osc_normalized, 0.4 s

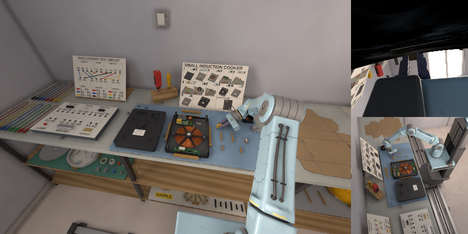R 626 27 27, -24 78 -58, -95 -30 0, 13. Base. Camera 23 198 599, 74 12 -67, 16 -99 0

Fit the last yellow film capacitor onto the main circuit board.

[-0.003, -0.001, 0.001, -0.011, -0.003, 0.000, 0.23, 0.000, 0.000, 0.000]
